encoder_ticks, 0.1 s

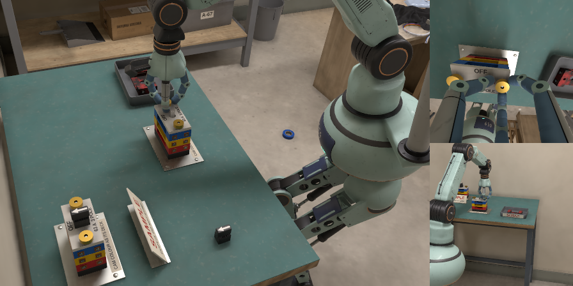R joints -13 26 82 -2 62 106, 521 126 110, -1 0 -100, -3 -100 0, 28, tips 0 -22 146, 19 12 147, -18 12 146. Torso joints 215. Camera 505 1014 796, -9 -73 -68, -100 5 9
1895,2344,2983,2022,2757,3256,28,0,-22,146,19,12,147,-18,12,146,215

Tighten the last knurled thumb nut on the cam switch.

1894,2341,2988,2021,2751,2916,29,0,-22,146,19,11,147,-18,12,146,215
